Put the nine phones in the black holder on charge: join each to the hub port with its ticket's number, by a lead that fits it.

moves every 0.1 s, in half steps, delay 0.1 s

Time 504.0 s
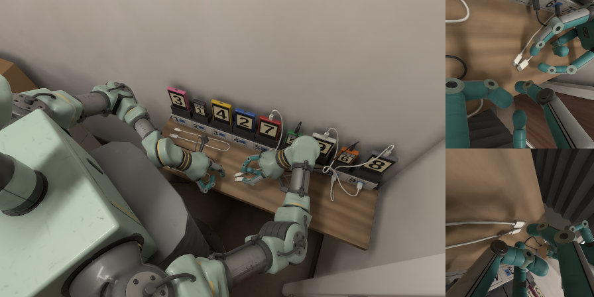C561 R511715343432573498427432497031t500529602i518510646m482511647e527663278 L488710342568574502574432503010t500500646i516490608m483490609e402668393

hold
hold
R506500499498502501500 L519510502501502497500
R513504498498504501500 L536518505
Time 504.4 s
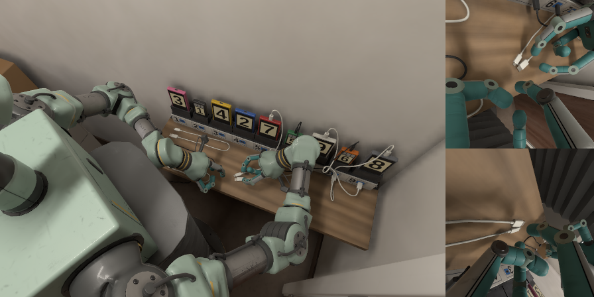C561 R511715343432573498427432497031t500529602i518510646m482511647e527663278 L489710342568573502573432503010t500500646i516490608m483490609e402668393

L536518505
R508502498500504500500
hold
hold
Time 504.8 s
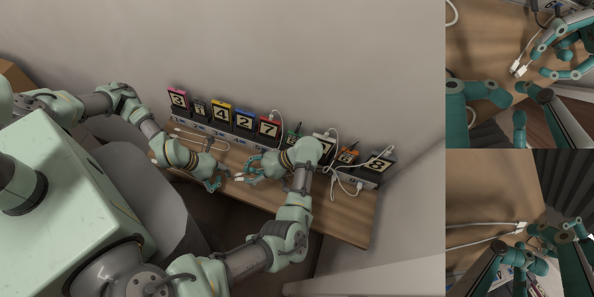C561 R513716343432573499427432499031t500529602i518510646m482511647e527663279 L493713343568573502573432502010t500500646i516490608m483490609e405668392

R496496497
hold
L499498498500502500500
hold
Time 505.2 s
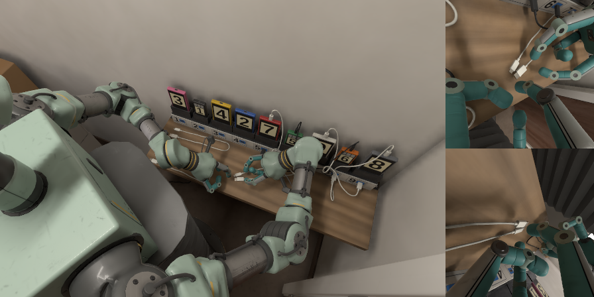C561 R513715343432573499427432499031t500529602i518510646m482511647e527663278 L493713343569573502573431502010t500500646i516490608m483490609e405668392

hold
hold
R502500499 L502502499
R508504498 L508508498
